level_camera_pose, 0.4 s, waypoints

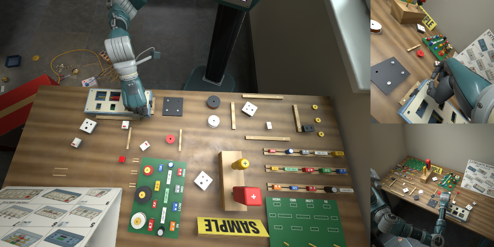R -151 600 266, 2 100 -8, 24 -8 -97, 0, tips 17 34 106, 19 56 108, 6 43 72, -10 40 64, -21 39 58. Base. Camera 667, 0 95 33, 100 -1 0
R462650317502600492524492403000t500500500i500500500m500500500r500500500l500500500 B500500500

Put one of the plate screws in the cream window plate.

R460652316502600492521492403000t500501499i500499500l500500501
